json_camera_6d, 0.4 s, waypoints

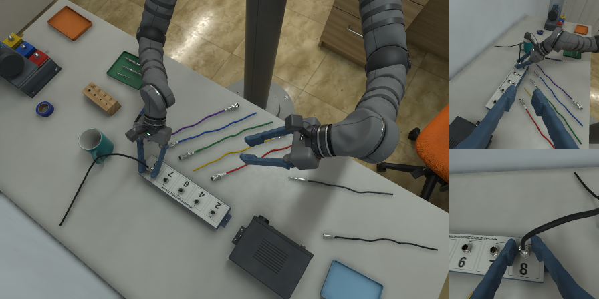R -244 66 878, -23 86 46, -93 -33 16, 27. L 60 1 640, -76 10 64, 26 -86 44, 30. Camera 897, -5 -34 -94
{"right": {"position": [-0.244, 0.066, 0.878], "rotation": [-0.290, 0.390, -0.874, -0.929, -0.332, 0.160], "gripper": 0.027}, "left": {"position": [0.060, 0.001, 0.640], "rotation": [-0.593, -0.503, -0.628, 0.262, -0.859, 0.440], "gripper": 0.030}}

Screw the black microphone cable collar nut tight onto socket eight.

{"right": {"position": [-0.242, 0.064, 0.878], "rotation": [0.278, 0.353, -0.893, -0.895, 0.432, -0.108], "gripper": 0.027}, "left": {"position": [0.060, 0.001, 0.640], "rotation": [-0.594, -0.503, -0.628, 0.263, -0.859, 0.440], "gripper": 0.030}}
